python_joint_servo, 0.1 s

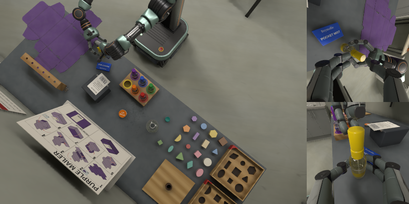R joints 29 -4 46 63 -63 -4, 621 -1 56, 31 83 -46, 94 -34 1, 30, tips 0 -24 145, 12 23 146, -12 24 146. L joints 42 -7 53 32 -92 97, 625 27 140, 0 -61 -79, 0 -79 61, 34, tips 0 26 145, 12 -25 146, -12 -26 147. Torso joints 843. Base. Camera 838 569 1303, -13 -10 -99, -62 78 0
right.servo_j([0.503, -0.075, 0.802, 1.094, -1.093, -0.078])
right.gripper.move(0.030)
right.move_thumb(0.000, -0.024, 0.145)
right.move_index(0.012, 0.023, 0.146)
right.move_middle(-0.012, 0.024, 0.146)
left.servo_j([0.736, -0.127, 0.928, 0.561, -1.600, 1.693])
left.gripper.move(0.034)
left.move_thumb(0.000, 0.026, 0.145)
left.move_index(0.012, -0.025, 0.146)
left.move_middle(-0.012, -0.026, 0.147)
torso.move(0.843)
base.move(0.000, 0.000, 0.000)

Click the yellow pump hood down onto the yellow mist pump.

right.servo_j([0.503, -0.075, 0.801, 1.093, -1.093, -0.079])
right.gripper.move(0.016)
right.move_thumb(0.000, 0.007, 0.131)
right.move_index(0.012, 0.001, 0.138)
right.move_middle(-0.012, -0.001, 0.137)
left.servo_j([0.736, -0.125, 0.903, 0.561, -1.578, 1.679])
left.move_index(0.012, -0.026, 0.146)
left.move_middle(-0.012, -0.025, 0.147)
